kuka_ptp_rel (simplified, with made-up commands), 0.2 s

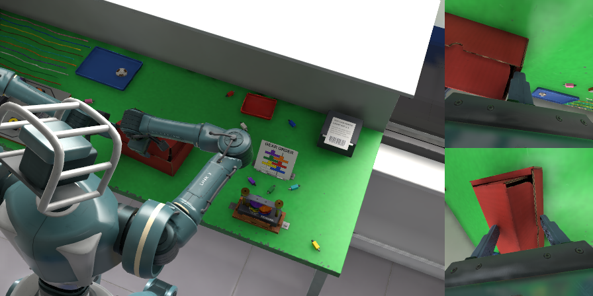R joints 97 20 -99 112 -110 85 8, 441 -22 104, 40 -2 -92, -91 5 -40, 78. L joints 114 38 -126 129 -128 57 100, 449 112 91, 56 -15 -81, 13 99 -9, 0. Torso joints 329. Base. Camera -481 -537 1511, 56 17 -81, 34 -94 3

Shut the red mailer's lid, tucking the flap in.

R: PTP_REL {A1 -1.08, A2 0.05, A3 0.37, A4 -1.50, A5 2.70, A6 -0.47, A7 -2.25}
R: GRIP(77.6)
L: PTP_REL {A1 0.02, A2 0.03, A3 0.00, A4 0.05, A5 -0.03, A6 0.02, A7 0.02}
